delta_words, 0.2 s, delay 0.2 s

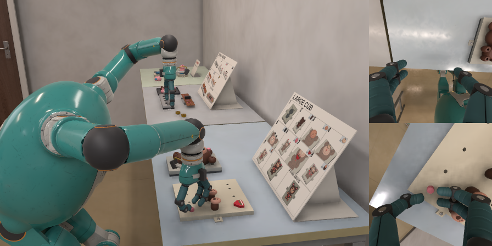R 14 570 914, 1 100 1, 66 -1 75, 22, tips 0 -20 129, 12 19 131, -12 19 131. L -66 402 1488, 0 100 0, 14 0 -99, 94, tips 0 56 146, 12 -55 147, -12 -55 147. Base. Camera 596, -1 32 95, 100 2 0

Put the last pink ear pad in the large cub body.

R left 1 down 10 open 1t500500501m500500500 L right 0 open 1t500501500i500500500m500500500 B500500500
